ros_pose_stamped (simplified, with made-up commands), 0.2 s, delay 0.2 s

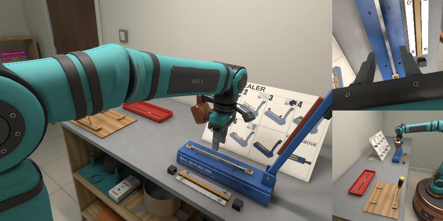R 569 -247 129, 0 0 -100, -96 28 0, 44. Base. Camera -42 -281 518, 85 32 -42, 36 -93 2
pose: {position: {x: 0.5688, y: -0.2471, z: 0.1293}, orientation: {x: 0.598, y: -0.801, z: 0.000, w: 0.001}}
gripper: {position: 0.0437}
base: {forward: 0.0000, left: 0.0000, turn_left: 0.000}

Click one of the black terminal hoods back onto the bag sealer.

pose: {position: {x: 0.5607, y: -0.2521, z: 0.1302}, orientation: {x: 0.598, y: -0.801, z: 0.005, w: 0.010}}
